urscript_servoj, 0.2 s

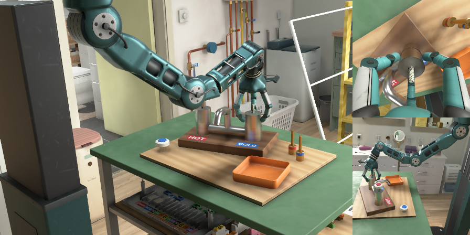R joints 8 44 69 26 -82 141, 648 -32 127, 0 0 -100, -82 -57 0, 58, tips 0 -37 152, 32 19 152, -32 18 152. Torso joints 757. Base. Camera -512 -925 631, 63 70 -32, 73 -68 -6
servoj([0.1407, 0.7606, 1.2128, 0.4547, -1.4389, 2.4573])
rq_move(155)
set_thumb([0.000, -0.037, 0.152])
set_index([0.032, 0.019, 0.152])
set_middle([-0.032, 0.018, 0.152])
set_torso([0.757])
set_base([0.000, 0.000, 0.0000])

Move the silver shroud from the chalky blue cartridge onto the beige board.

rq_move(165)
set_thumb([0.000, -0.036, 0.153])
set_index([0.030, 0.018, 0.152])
set_middle([-0.030, 0.018, 0.152])
set_base([0.000, 0.000, -0.0001])
